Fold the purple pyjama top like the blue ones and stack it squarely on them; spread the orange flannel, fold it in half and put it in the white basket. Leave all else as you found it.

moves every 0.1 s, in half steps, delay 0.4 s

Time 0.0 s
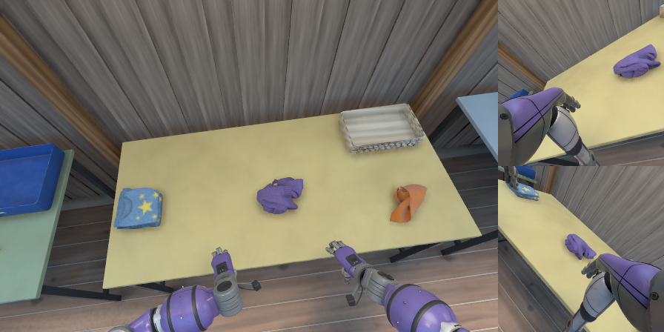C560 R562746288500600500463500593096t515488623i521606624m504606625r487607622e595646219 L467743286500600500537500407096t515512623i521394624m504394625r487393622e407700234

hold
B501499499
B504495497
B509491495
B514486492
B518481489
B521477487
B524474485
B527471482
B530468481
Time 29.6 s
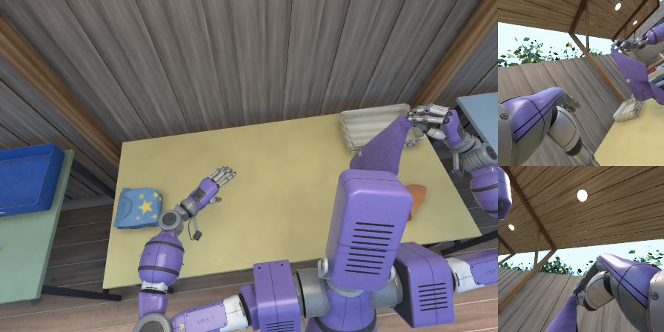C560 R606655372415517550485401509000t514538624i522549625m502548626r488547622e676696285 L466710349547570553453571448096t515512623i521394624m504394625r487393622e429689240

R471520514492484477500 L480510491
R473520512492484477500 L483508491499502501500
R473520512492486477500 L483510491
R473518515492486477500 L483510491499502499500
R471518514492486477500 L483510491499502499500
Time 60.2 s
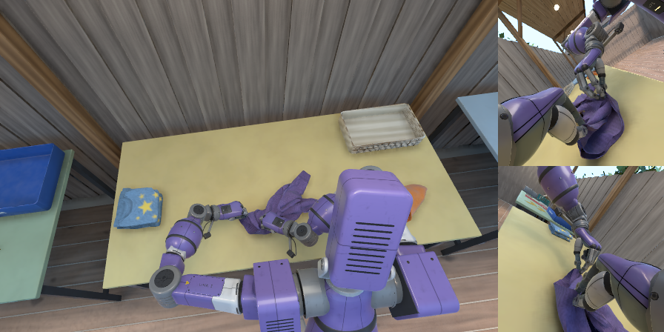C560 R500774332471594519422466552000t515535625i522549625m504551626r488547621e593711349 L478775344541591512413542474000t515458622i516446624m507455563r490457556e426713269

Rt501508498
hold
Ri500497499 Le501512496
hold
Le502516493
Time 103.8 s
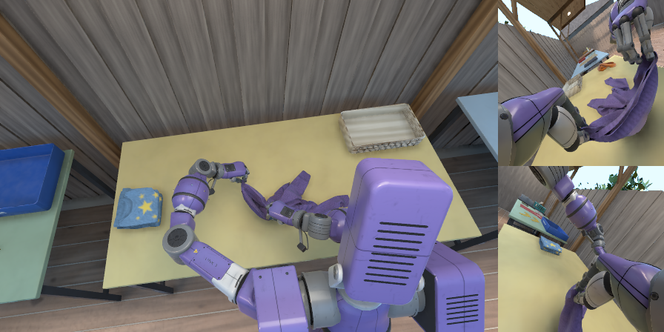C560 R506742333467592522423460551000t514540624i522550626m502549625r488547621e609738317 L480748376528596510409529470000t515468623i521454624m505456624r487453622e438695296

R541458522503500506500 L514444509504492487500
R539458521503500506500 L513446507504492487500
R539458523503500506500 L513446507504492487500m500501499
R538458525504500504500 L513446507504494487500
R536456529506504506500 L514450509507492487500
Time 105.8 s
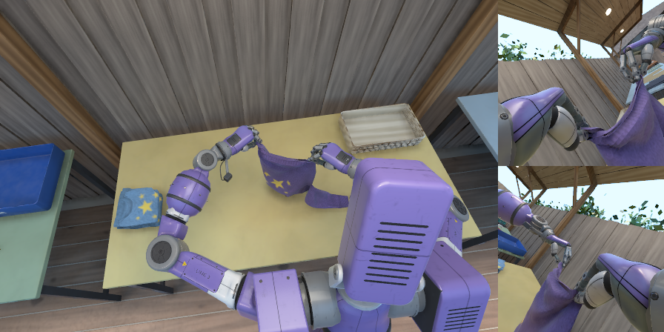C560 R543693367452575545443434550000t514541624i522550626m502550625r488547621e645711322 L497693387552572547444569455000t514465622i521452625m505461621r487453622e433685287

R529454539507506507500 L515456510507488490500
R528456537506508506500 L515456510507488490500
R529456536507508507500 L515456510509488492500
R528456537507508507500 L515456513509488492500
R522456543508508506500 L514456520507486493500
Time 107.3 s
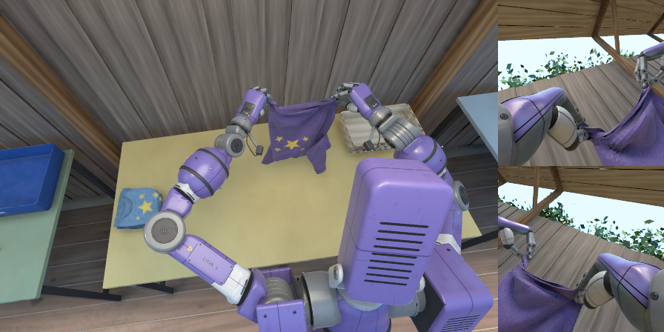C560 R560657402453555569468417545000t514541624i522550626m502550626r488547621e641699329 L506657404540550577476586456000t514465622i521452625m505461621r487453622e440654294

R506460547508510506500 L508460528506484497500e529478522
R505458548510510507500 L506458530507482496500e529480522
R505460545508510506500 L505462528506484497500e529484522
R504476527506506503500 L504474516504490499500e517494514
R500492508 L501492504e507496504
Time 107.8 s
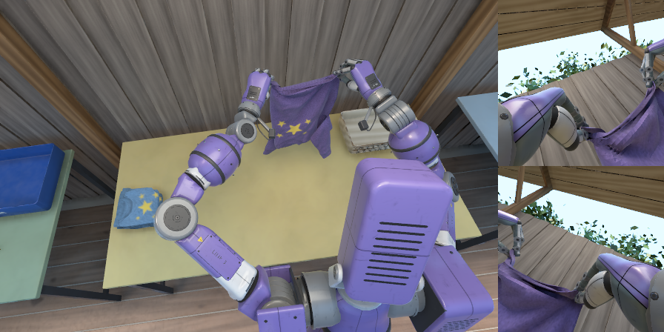C560 R561646415457547577476412541000t514541624i522550626m502550626r488547621e634695335 L507646412529545584485589457000t514465622i521452625m505461621r487453622e448645299

R499498499501502501500 Le501498501
hold
L500500500
hold
hold
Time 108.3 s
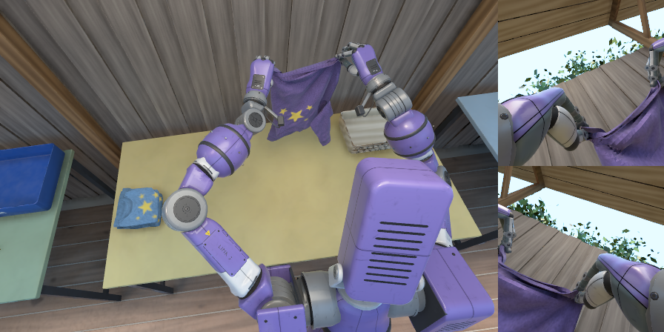C560 R562639423460542581481409538000t514541624i522550626m502550626r488547621e628691338 L508639417521542588491591459000t514465622i521452625m505461621r487453622e453641303

hold
hold
hold
hold
hold
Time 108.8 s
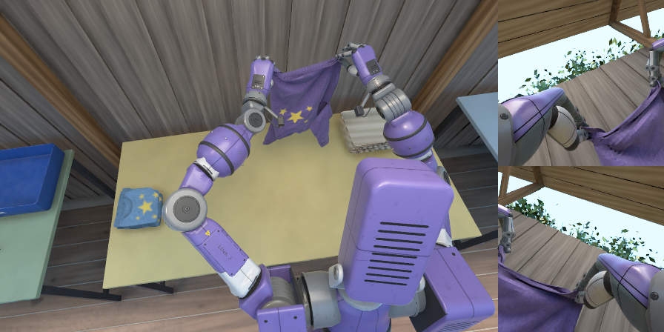C560 R562639423460542582482409538000t514541624i522550626m502550626r488547621e628692338 L508639417521542588491591459000t514465622i521452625m505461621r487453622e453641303

hold
hold
hold
hold
hold
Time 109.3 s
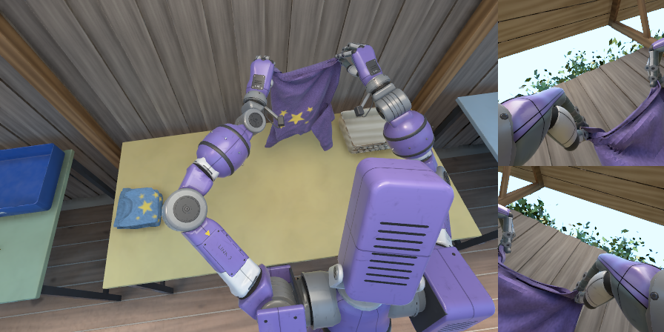C560 R562639423460542582481409538000t514541624i522550626m502550626r488547621e628692338 L508639417521542588490591459000t514465622i521452625m505461621r487453622e453641303

hold
hold
hold
hold
hold
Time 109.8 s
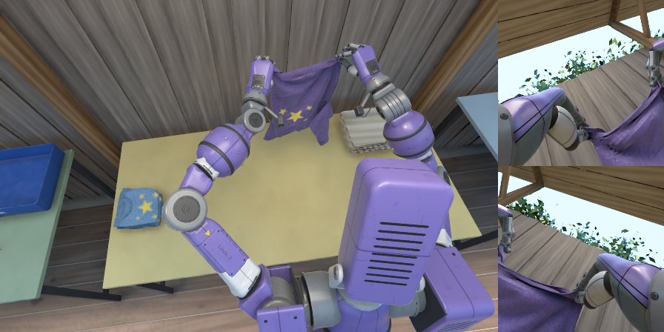C560 R562639423460542582481409538000t514541624i522550626m502550626r488547621e628692338 L508639417521542588490591459000t514465622i521452625m505461621r487453622e453641303

hold
hold
hold
hold
hold
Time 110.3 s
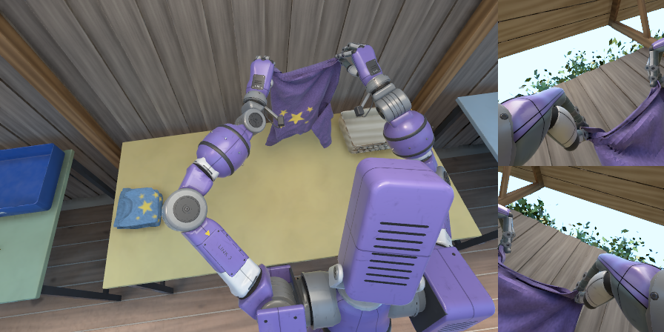C560 R562639423460542582481409538000t514541624i522550626m502550626r488547621e628692338 L508639417521542588490591459000t514465622i521452625m505461621r487453622e453641303

hold
hold
hold
hold
hold
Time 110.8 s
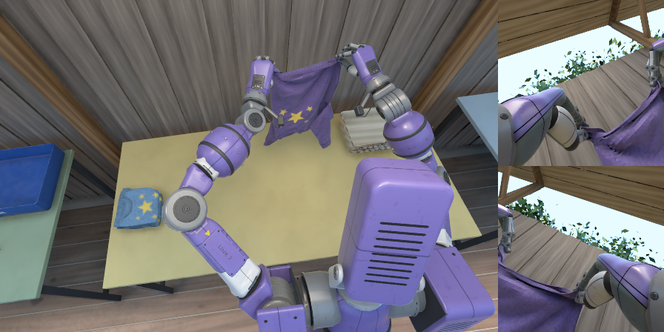C560 R562639423460542582481409538000t514541624i522550626m502550626r488547621e628692338 L508639417521542588490591459000t514465622i521452625m505461621r487453622e453641303

hold
hold
hold
hold
hold
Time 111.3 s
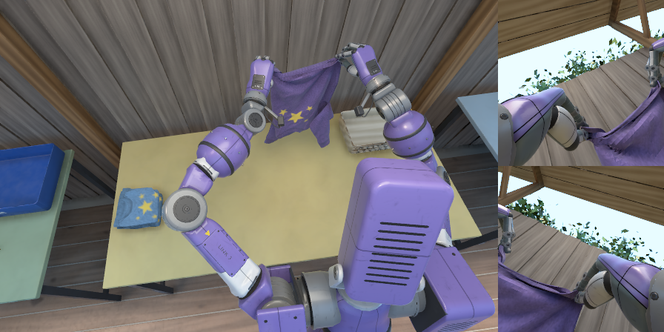C560 R562639423460542582481409538000t514541624i522550626m502550626r488547621e628692338 L508639417521542588490591459000t514465622i521452625m505461621r487453622e453641303

hold
hold
hold
hold
hold
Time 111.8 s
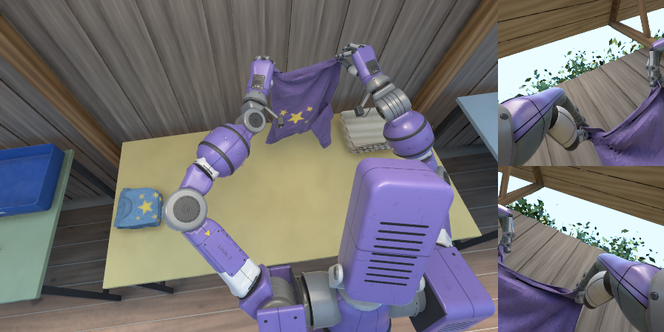C560 R562639423460542582481409538000t514541624i522550626m502550626r488547621e628692338 L508639417521542588490591459000t514465622i521452625m505461621r487453622e453641303

hold
hold
hold
hold
hold
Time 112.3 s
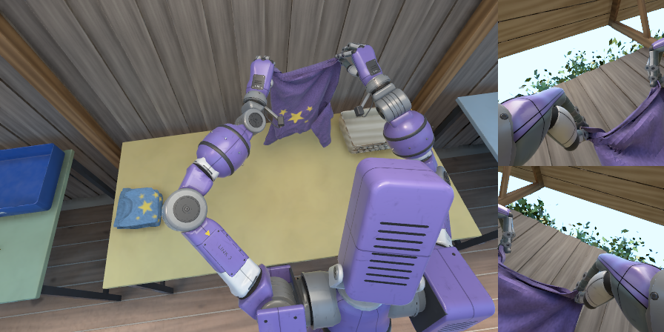C560 R562639423460542582481409538000t514541624i522550626m502550626r488547621e628692338 L508639417521542588490591459000t514465622i521452625m505461621r487453622e453641303

hold
hold
hold
hold
hold
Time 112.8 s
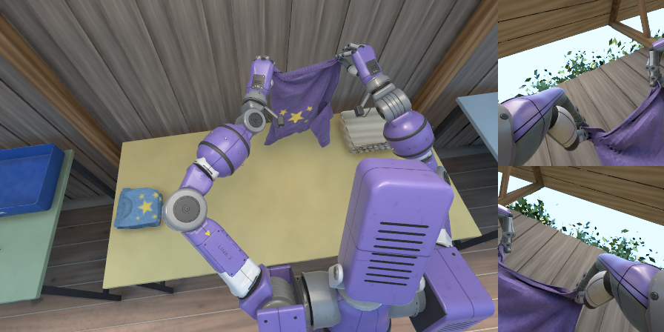C560 R562639423460542582481409538000t514541624i522550626m502550626r488547621e628692338 L508639417521542588490591459000t514465622i521452625m505461621r487453622e453641303

hold
hold
hold
R500512520503502500500 L495512518503498500500
R501524538504504501500 L491526537504496499500
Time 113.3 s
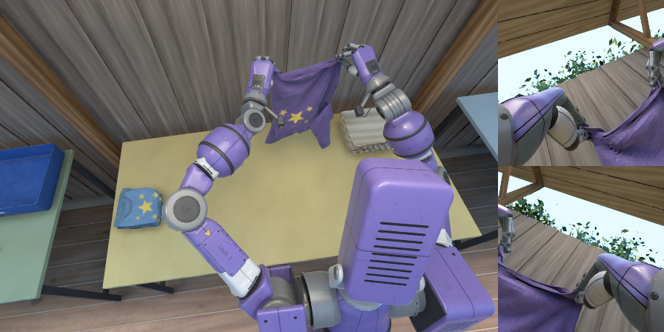C560 R562639423460542582481409538000t514541624i522550626m502550626r488547621e628692338 L508639417521542588490591459000t514465622i521452625m505461621r487453622e453641303

R500532550504506501500 L488532548504494499500
R501528547506506503500 L489530546506494500500
R501528544506506503500 L489528544507494499500
R501530544506506503500 L489528544507494499500e519536534
R501530547506506503500 L489528544506494497500e521532530
R499532542506506503500 L491532539504494499500e521532530
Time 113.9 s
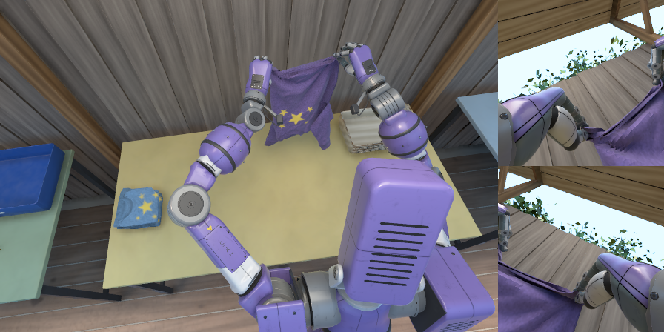C560 R562643430462540583483408536000t514541624i522550626m502550626r488547621e625694339 L506643424519540590492592461000t514465622i521452625m505461621r487453622e455647308

R501540518500504500500 L494540517500496500500e507524516
R502554493494502497500 L499552493496498501500e492516500
R503556480493500498500 L503556480493500501500e485512493
R503558480492500497500 L503560480490500501500e486512494
R503556483492500497500 L503558483490500501500e486510491
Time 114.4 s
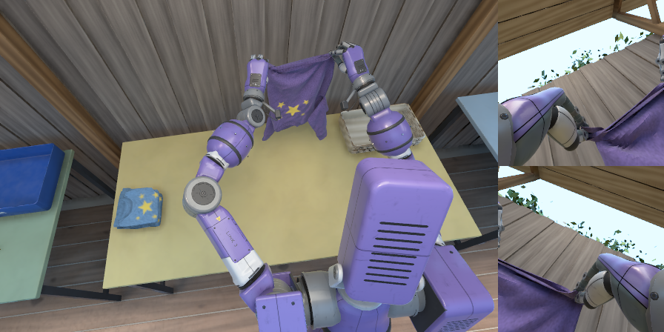C560 R562652443466535587487406533000t514541624i522550626m502550626r488547621e617700340 L503652436514535593495594465000t514465622i521452625m505461621r487453622e460657317

R502558482490500496500 L500560483490500501500e486510491
R502560482490500496500 L502560482490500501500e489510494
R502560482492500497500 L503560483490500501500
R503558483492500497500 L503558483490500501500
R502558482492500497500 L502558482490500501500
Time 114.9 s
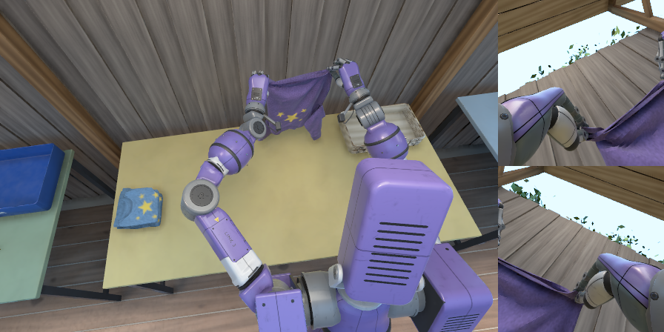C560 R563666438467541585485409538000t514541624i522550626m502550626r488547621e620708336 L504666432513541590494591459000t514465622i521452625m505461621r487453622e457660316

R503552472493498496500 L505552470491502503500e486506488
R504548460493498496500 L505546459493502501500
R507542455494498497500 L504542455493502501500
R507546455492498497500 L504548455493504501500
R505540456493498496500 L505542456493504501500
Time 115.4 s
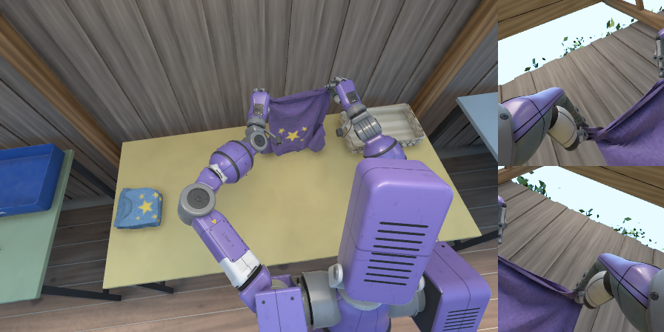C560 R563684433468550581482413546000t514541624i522550626m502550626r488547621e624718329 L505684426513550586493587451000t514465622i521452625m505461621r487453622e453664314

R504542458493496496500 L505542456493502501500e485500484
R507544455494496497500 L507544455493502501500e488500487
R507544455493498498500 L507542455493504501500e486508486
R505544456492498497500 L505542456491504503500e483512483
R505540456493496496500 L504542458493502501500e486512486
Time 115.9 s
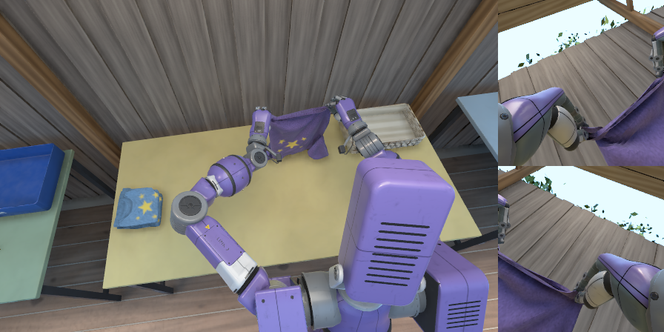C560 R565695422469555577478417551000t514541624i522550626m502550626r488547621e630724323 L506695415514555583491584446000t514465622i521452625m505461621r487453622e448667310

R505548456493496496500 L507548455493502501500
R505544456494498497500 L507542455493502501500
R505542456494498497500 L505542456491504503500e482528481
R505542456494498497500 L504544458491504503500e482532481
R505544456493496496500 L505544456493504501500e489526486
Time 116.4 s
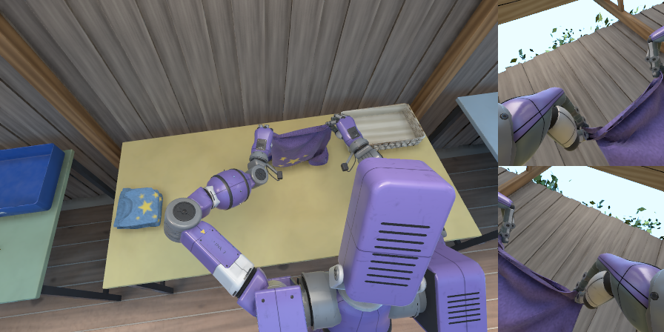C560 R566707409468561573474421555000t514541624i522550626m502550626r488547621e636729313 L507707403515560578488580441000t514465622i521452625m505461621r487453622e444669306

R507542455492496497500 L507542455493502501500
R505544456493498498500 L507544455493502501500
R505546456494498497500e522506462 L505546456493504501500
R505542456493498496500e525502465 L505544456493504501500e488532481
R505544453493496496500e519504462 L507544455493502501500
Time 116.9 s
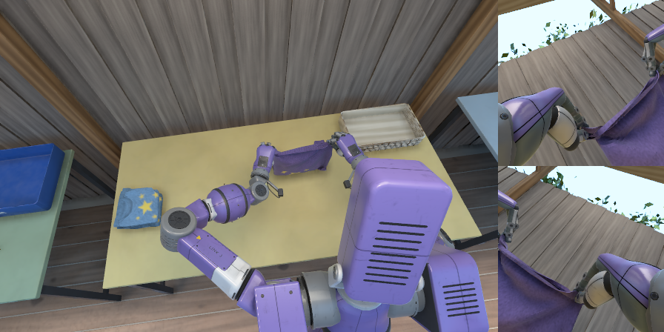C560 R568719397469566569471424559000t514541624i522550626m502550625r488547621e642734303 L509719391516566574485575436000t514465622i521452625m505461621r487453622e440676301

R505542456494496497500 L505542456493502501500
R505544456493498496500 L504544455493504501500
R507546455493498496500 L505544453493504501500e492530480
R505546453492498497500 L507546455493502501500e493532481
R504544455493496498500 L505546456493502501500
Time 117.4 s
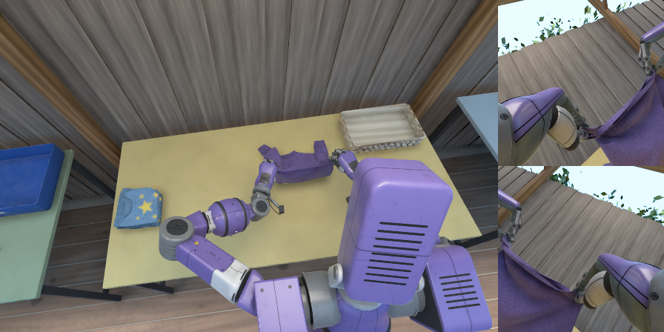C560 R569733383469571563467429563000t514541624i522550626m502550625r488547621e648737289 L510733377517571568482571431000t514465622i521452625m505461621r487453622e437683297

R505544456494496497500 L505544456494504503500
R505544456493498496500 L507544455491504503500
R505544456493498496500 L507544455491502503500
R507544455493498496500 L505544456493502501500e496530482
R505544456493498496500 L505542456493504501500
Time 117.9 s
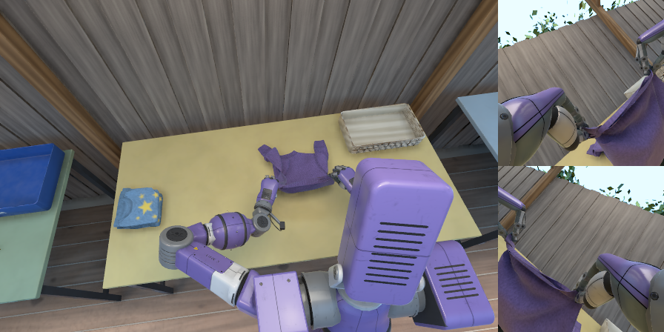C560 R570743372469575558464434566000t514541624i522550626m502550625r488547621e650737280 L511744366517575564480566428000t514465622i521452625m505461621r487453622e436689293

R505544456492496497500 L505544453493504501500
R505544456493496498500 L507544455493502501500
R507546455494498497500 L507546455493502501500e502528484
R505542456494498497500 L506542458493504501500e500528480
R504536458494496497500 L504536458493504501500e500520483
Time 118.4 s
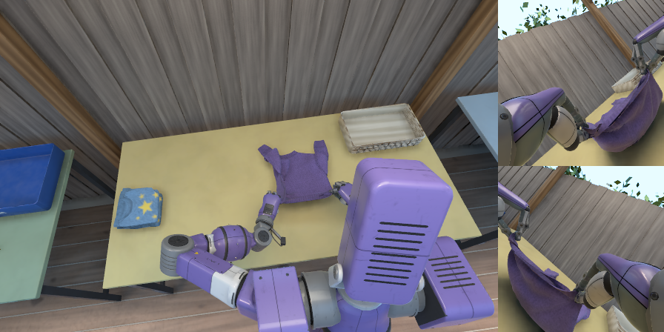C560 R572756360471580553460439569000t514541624i522550626m502550625r488547621e652737268 L513756353518580558476561424000t514465622i521452625m505461621r487453622e435696289

R504530460494496497500 L504530460496504501500
R505528462494498497500 L505526462496504501500
R505528459496498496500 L506528461494502503500
R505526459497496497500 L505526462496502501500
R505526462496496499500 L505528459496504501500e500518477
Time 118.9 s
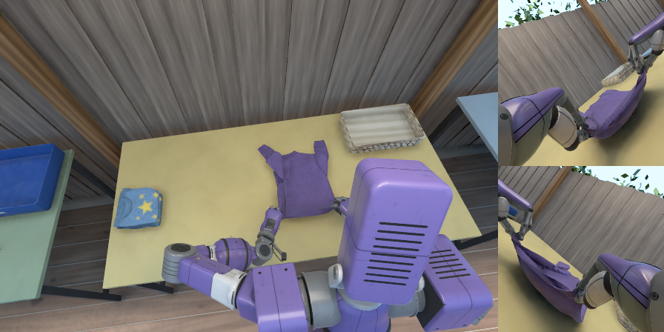C560 R573767347471583548456444571000t514541624i522550626m502550625r488547621e653736257 L514767341518583552473555421000t514465622i521452625m505461621r487453622e435703285

R505528462494496497500 L504528460496504501500
R504528460496496496500 L504526460496504501500
R504522460497496497500 L505520462496504501500
R505514459496498499500 L505514459496504501500
R506510458496498499500 L505512456
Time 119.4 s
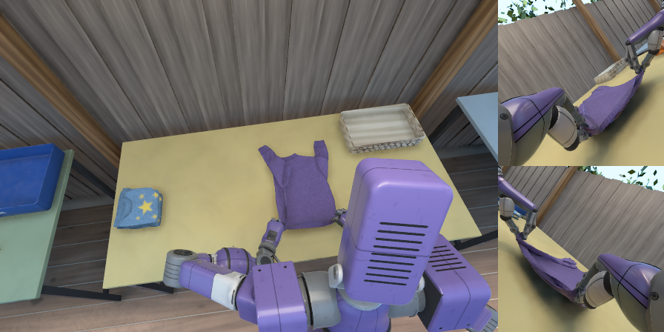C560 R574774337472585544453448571000t514541624i522550626m502550625r488547621e653733248 L516775331518585549470552420000t515465622i521452625m505461621r487453622e435707281

R505510459497496497500 L505510459497502503500e498512474
R505510459 L505510459496504501500
R504510460499498499500 L505510462
R502506476 L502506476
hold
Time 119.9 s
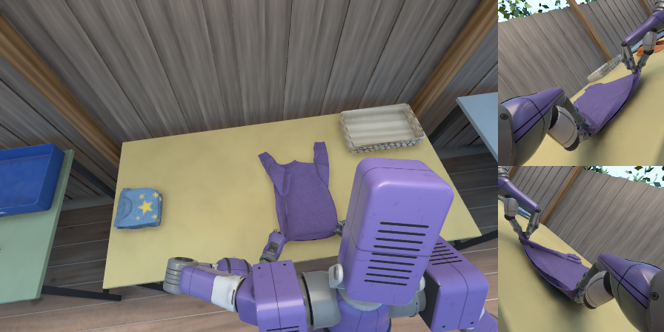C560 R576780325472588540450452572000t514541624i522550626m502550625r488547621e653729239 L517780319519587545467549419000t515465622i521452625m505461621r487453622e435710277

hold
hold
L501500499
hold
hold
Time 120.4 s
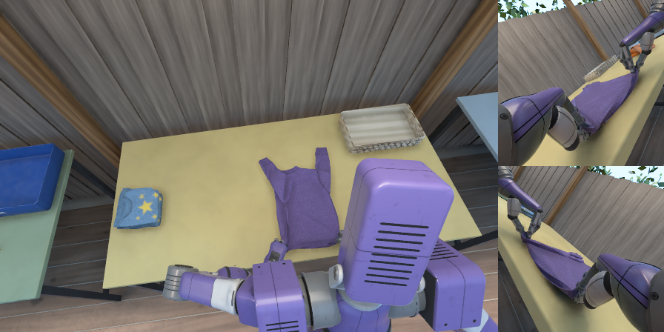C560 R576782318473588539448453571000t514541624i522550626m502550625r488547621e652726233 L518782312519588544465548419000t515465622i521452625m505461621r487453622e435712272

R497496500496488496500 L503498500499504501500
R497494500492478491500 L507496502497506503500
R499492504490474490500 L510496502496506501500
R497494503490474490500 L510494502496506501500
R497492500490474490500 L508494500497506503500
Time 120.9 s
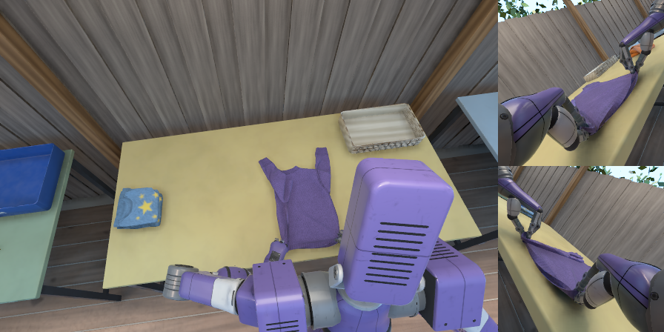C560 R576782318473588538448453571000t514541624i522550626m502550625r488547621e652726233 L518782312519588543465547419000t515465622i521452625m505461621r487453622e435712272

R497492500489474488500 L508496500497506503500
R497492500489474488500 L510496502497506500500
R496494501490474490500 L510494502497506500500
R492496500492476489500 L510496502496506501500
R489498500493478487500 L511498500494508503500
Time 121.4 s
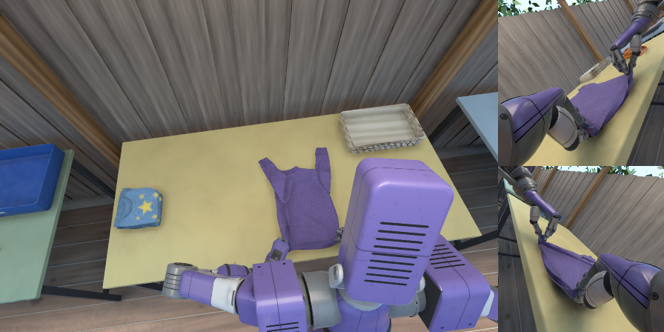C560 R575780318474593525429464561000t514541624i522550626m502550625r488547621e667719257 L520781312519590540460544420000t515465622i521452625m505461621r487453622e435711274

R484498498492478486500 L514500500494508503500
R482498498493476484500 L514500500496508504500
R482498498495476486500 L514500500496508504500
R482498498493476484500t506533483 L514498500494508503500
R482498498493476484500 L514498503494508503500
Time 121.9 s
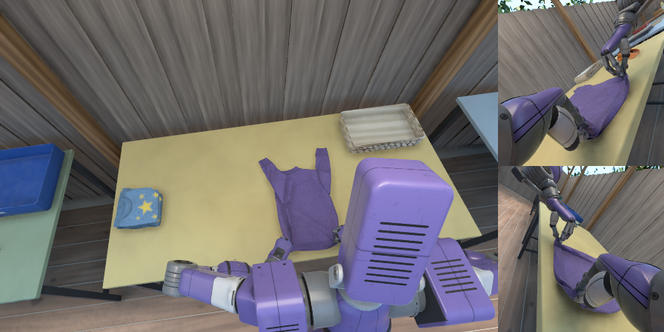C560 R574779317480597512414477546000t513541624i522550626m502550625r488547621e670712277 L523780312520591535455541421000t515465622i521452625m505461621r487453622e435710275

R482500498493478484500 L514500503494510503500
R479504498495478483500 L516504502496510504500e508498526
R475508497498478480500 L517506500496512504500e509500530
R473510498499478479500e454532550 L518508502494512506500
R473510498498478477500 L518508502493512504500
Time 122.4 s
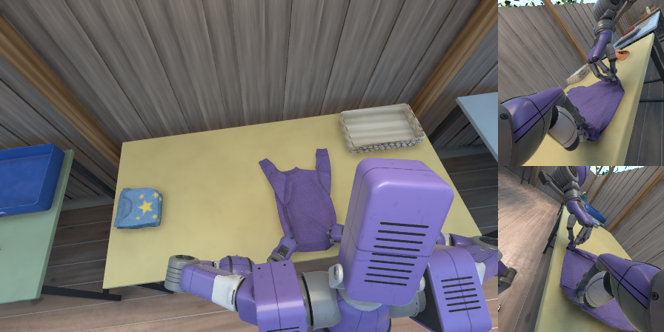C560 R570779316493600503404493526000t513541624i522550626m502550625r488547621e665715289 L527780312520593529448535423000t515465622i521452625m505461621r487453622e436710279

R473510498499480479500 L518506505493512504500
R476510495498480480500 L517508503494512506500
R486506497499488487500 L511504500497508503500
R494502500
hold
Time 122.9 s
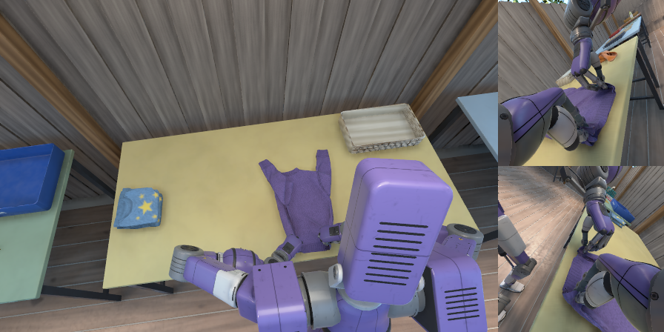C560 R564781316512599500401512506000t513542624i522550626m501550626r488547621e654723302 L532782312519596523438529427000t515465622i521452625m505461621r487453622e439710286

hold
hold
hold
hold
Lt504475489
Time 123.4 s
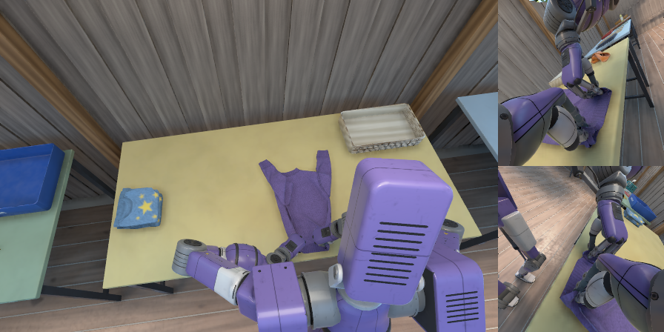C560 R561782315521598501402521497000t513542624i522550626m501550626r488547621e647727307 L534783312518597519433526430000t515465622i521452625m505461621r487453622e440710290

Rt505522489i497487494m503494496r499505501 Lt503482493i498511494m500495501r500495501
Rt503502498i499503499m502507500r499510501 Lt501497500i500494500m500485504r500487501
Rt502487500i499515500m502514500r500517501 Lt501508502i501485501m499472506r499483500
Rt503484501i500516500m501516500r500512500 Lt501512503i502484501m499477505r500488500
Rt503482501i500516499m501512499r501508499 Lt500513502i502485499m499482501r500492499
Rt500492501i500507500m501505500r500506499 Lt500505500i501493499m499492499r501495500
Rt500499500i500501500 Li500498500m500497500
Rm500499500 Lt500499500i500501500
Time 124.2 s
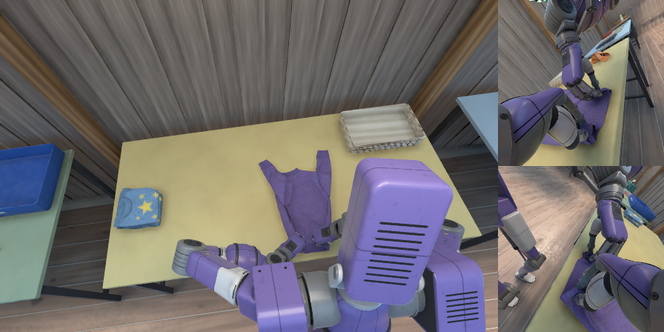C560 R561782315521598501402521497007t514537623i521558625m503560625r487559622e647727307 L534783312518597519434526430008t515466623i521442626m505443625r487439622e440710290

Ri500498500 Lt500497500i499499500m500499500r500501500
Lt500493499i500501499m500500499r500503500
Lt500490498i500503499m500501499
Lt500491498
Lm500502500
hold
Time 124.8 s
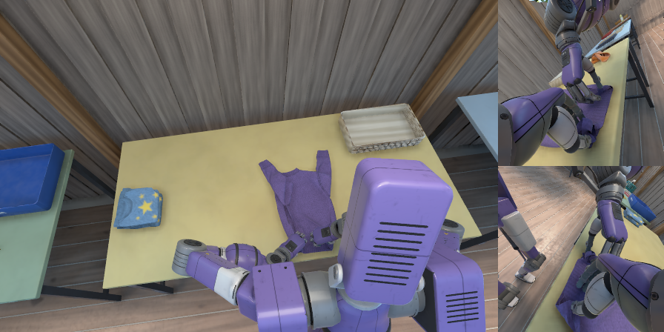C560 R561782315521598501402521497026t515526624i521567625m504567625r487567621e647727307 L534783312518597519434526430026t515473624i521432625m504432625r488433622e440710290

Lt500501500r500501500
Lt500503501i500499500
Li500499501
Lt500504502i500498501m500499501
Lt500503501
Lr500501500
Lm500501500
hold
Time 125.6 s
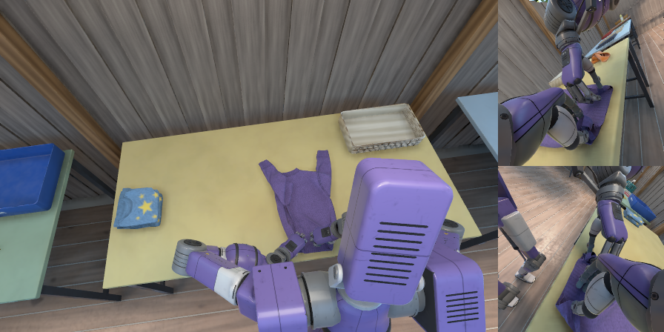C560 R561782315521598501402521497025t515527624i521567625m504567625r487567621e647727307 L534783312518597519434526430019t515467624i521434625m504433625r488437622e440710290

Lr500501500
R497494500 L501496501t500501500
R496490499 L503490503500502500500e496498496
R496488499 L503486503500504500500e496498493
R497488500 L503486503t500505500m500499500r500494500e496496493
R496486501 L503488503500502500500
R494484503 L501486504500504500500
R500478508499500504500 L497478514500506500500
R507468516500502508500 L492468524500508500500
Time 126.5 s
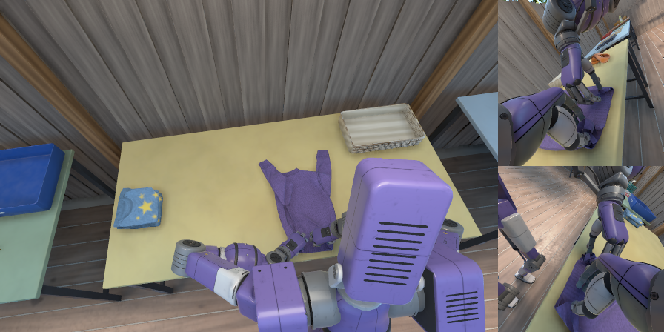C560 R560780315521598501402521497025t515527624i521567625m504567625r487567621e647726308 L534780313518597519432526431021t515469624i521433625m504434625r488438622e440709289

R510466519500504511500 L490466527500510500500
R508466520500504511500 L488466528500510500500t500500501
R508466520500502511500 L488464528500508500500
R512464524501504510500 L485464531500508500500
R533464537504508510500 L471466536503506503500
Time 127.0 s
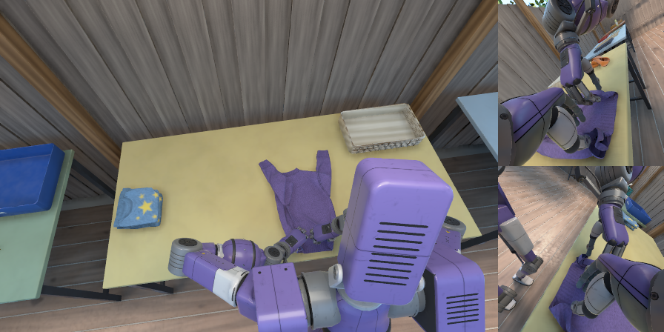C560 R560775317518598501402518497025t515527624i521567625m504567625r487568621e648724308 L534775316519597518429526434026t515473624i521433625m504433625r488432622e438704290

R556464552508514509500 L457466544507502504500
R564466558511518509500 L451464547510498507500
R567466558511518509500 L448464547510498507500e482464467
R568466559511516509500 L447466548510500507500e484470466
R565466559511516509500 L448466547507500507500e488472470
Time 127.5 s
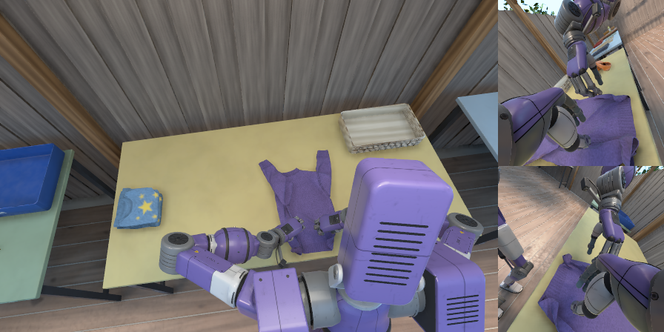C560 R564765324508600502400508502025t515527624i521567625m504567625r487568621e656716306 L529766324520597517424526440026t515473625i521433625m504433625r488432622e435692290

R564466561511518509500 L450466546507498507500e489472474
R565466559511518509500 L450466549510498507500e491476476
R568468559511518509500 L448466547510498507500e495478480
R565464559513518510500 L448464547510500507500e495478480
R565466559513516510500 L448466547510500507500e496478484
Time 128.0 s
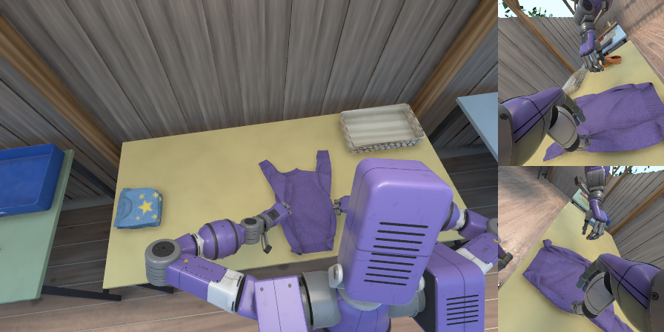C560 R582756340501599511402498518025t515527624i521567625m504567625r487568621e669700296 L515756337514596525423526442026t515473625i521433625m504433625r488432622e430683281

R565466559511516509500 L450466549510498507500e497480489
R565466559511518509500 L447466548507498507500e497484489
R564466558511518509500 L450466546507500507500e499486493
R565468559511518509500 L450466546510500507500e500486497
R561470555511516509500 L452468543510500507500e501494499
